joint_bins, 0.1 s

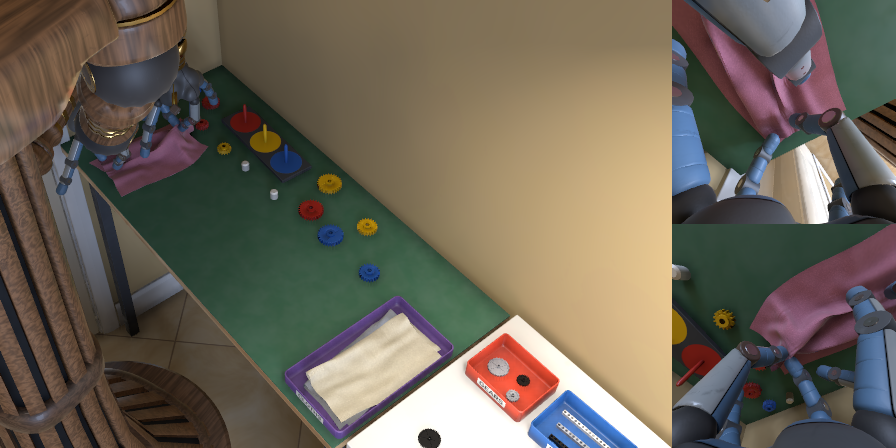R joints -67 35 52 59 -27 -83 -62, 587 186 832, 0 0 -100, 7 100 0, 1, tips 0 -6 175, 116 0 177, 0 15 174, -115 0 177. L joints 58 -20 -37 108 -10 -92 63, 424 266 808, 0 -5 -100, -7 -100 5, 27, tips 0 24 179, 145 0 158, 0 -23 179, -141 0 162. Torso joints 575. Base. Camera -559 -953 2297, 56 34 -75, 55 -84 3

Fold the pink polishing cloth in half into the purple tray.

128 128 128 128 128 128 128 0 128 128 128 128 128 128 128 128 128 128 128 128 129 129 129 128 132 126 126 36 128 128 128 128 128 128 128 128 128 127 128 127 128 128 128 128
